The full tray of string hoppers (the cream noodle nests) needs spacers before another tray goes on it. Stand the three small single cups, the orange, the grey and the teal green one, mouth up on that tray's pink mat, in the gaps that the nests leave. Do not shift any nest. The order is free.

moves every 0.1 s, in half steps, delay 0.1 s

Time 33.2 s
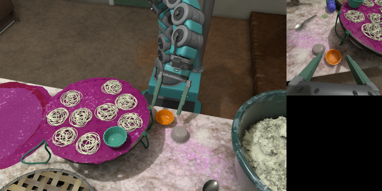C547 R510664386471575441411500545080e513601485

R493534487500500500497
R494528492
R495520496
R498508499500500500496
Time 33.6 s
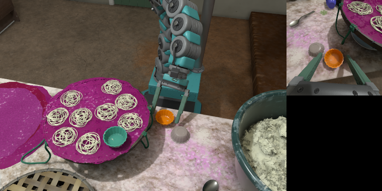C547 R509671383470575441411500545080e514603481

hold
R500498500498500499497
hold
R497500501500500500497
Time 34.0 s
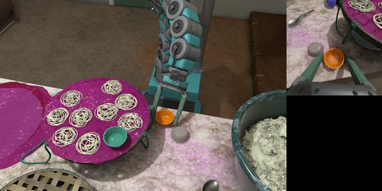C547 R509673383470575441411500545073e514603481

hold
R497498501501500498497
hold
R499498502500500500497
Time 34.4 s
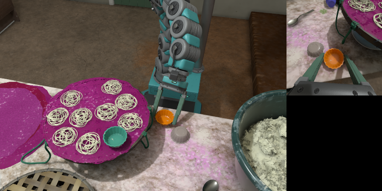C547 R509673383471576442411500545067e514603481

hold
hold
R499498502500500500497
R499496502
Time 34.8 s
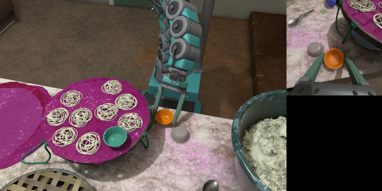C547 R509673383470576442411500545064e514603481

R497478501
R497454503
R498426508
R494402513
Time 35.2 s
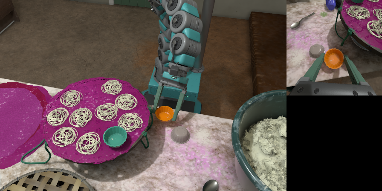C547 R509666383471576442411500545063e513602481

R479394519498502499500
R464398520497502501500
R442412518499502502500
R424424510499504502500
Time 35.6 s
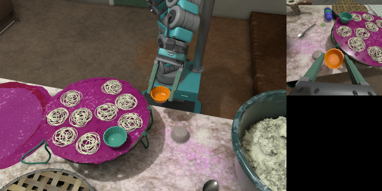C547 R504644387470575441411500545063e510597486

R408438499
R399450494499504502500
R394460490497504501500
R393472487
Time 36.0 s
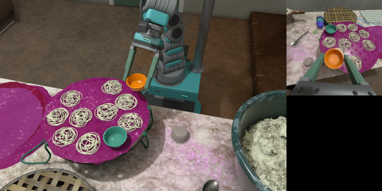C547 R484632386469575442412500547063e503595486

R388486488499504504500
R388500488499504504500
R400518492
R414530494497502501500
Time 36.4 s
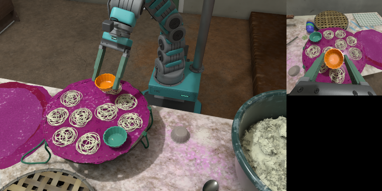C547 R461630384468575442412500548063e495597481

R444534497
R475526500
R493516502
R495506503
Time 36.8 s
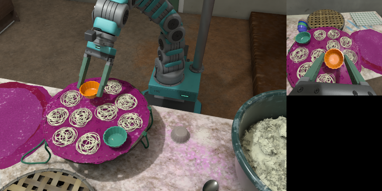C547 R451637383468575442413500549063e488602480

hold
hold
hold
hold
R500506500e494508500
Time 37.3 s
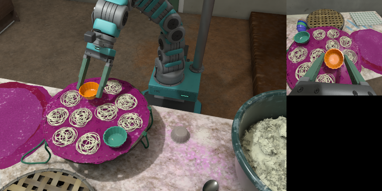C547 R450637383467574442413500549063e487602481

R500514500e489512501
R501520498
R501522498
R502520501
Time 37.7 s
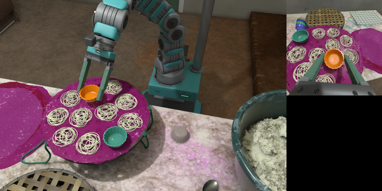C547 R450641382467574442413500549063e485604481

R501514503
R499508502
R500506500500500500517
hold
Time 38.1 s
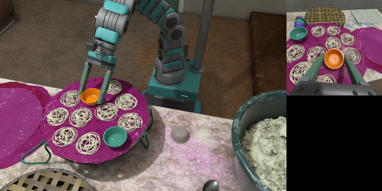C547 R450644382467574442413500549063e484606482

hold
hold
hold
hold
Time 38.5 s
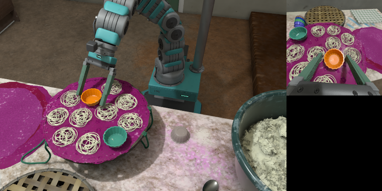C547 R450644382467574442413500549080e484606481

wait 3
Re494506500
hold
Re492508500
R501490503
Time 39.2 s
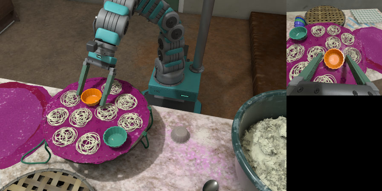C547 R450644382467574442413500549080e483607481

R506474502
R520458504
R551454503495500503500
R580458504492500506500e531480522
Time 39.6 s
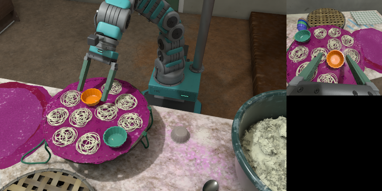C547 R453638382467574441413501549080e485605481

R595474505490498505500
R597488503487496507500
R601502500486496506500
R601512498484496505500
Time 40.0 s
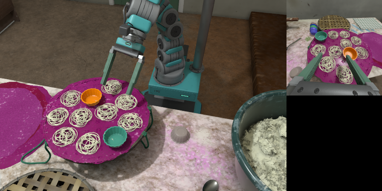C547 R474634383464567435412500548080e492601487

R599520498483496507500
R596524494483496507500
R594532494483494507500e563500513
R591538491483494507500e572502510
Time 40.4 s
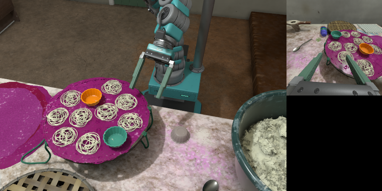C547 R495638381461555426411500547080e505599492

R590546488483494507500e589504503
R582556486484494505500
R574562483484496505500
R565570480486496504500e615530481
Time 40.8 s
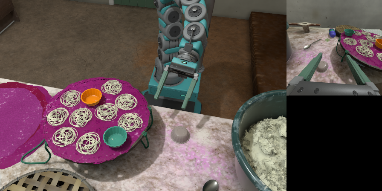C547 R514649379460543419410500544080e525600493

R550574476491496503500
R531566476493496502500e595544471
R514548483496496501500e556534476
R501530490498498499500e514516481
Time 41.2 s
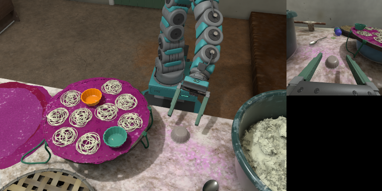C547 R524663373460535415409500542080e550608487

R498512493e500506487
Re499502496
hold
hold
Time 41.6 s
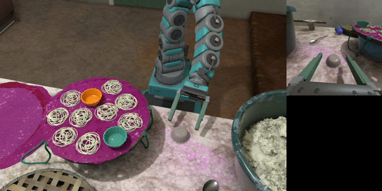C547 R524665372461535415409500542080e552611485

R494514492e509508486
R491528482e507514471
R488532477499500502500e507518464
R488530477499500502497
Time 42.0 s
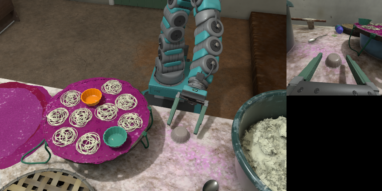C547 R523670370461535415409500542080e553612482

R490522484
R494514492
R497506497498500499496
hold
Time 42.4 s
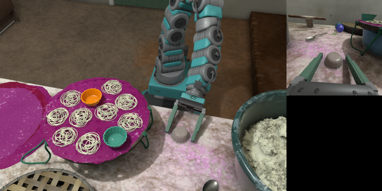C547 R521674366460534415409500542076e554615476

R499500502501500498497
R499498502
R497498501500500500497
hold
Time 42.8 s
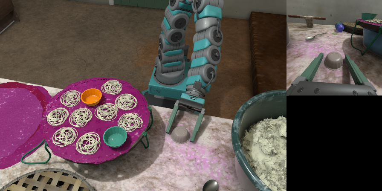C547 R521674366461534415409500542070e554615476

R500498500500500500497
hold
R499498502500500500497
hold
